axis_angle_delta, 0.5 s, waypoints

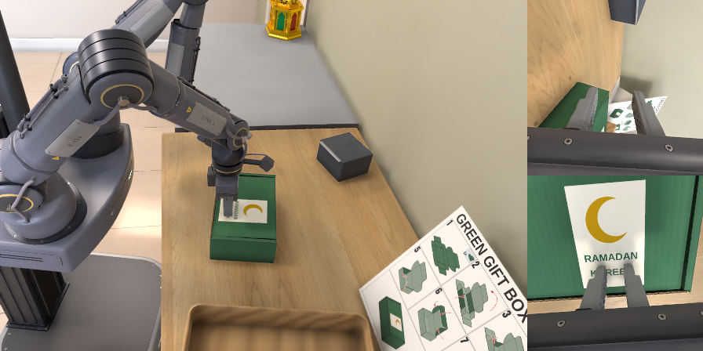R 444 -43 85, 4 0 -100, 6 -100 0, 20. L 459 184 112, 91 -29 -29, 31 2 95, 40. Base. Camera 507 -795 842, 1 76 -65, 99 6 9

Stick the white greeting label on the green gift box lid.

right position: -1.0 -8.4 3.7; rotation: -0.11 -0.99 0.00 0.4; gripper: 4.0
left position: 0.0 0.0 0.1
base: 0.0 0.0 0.0
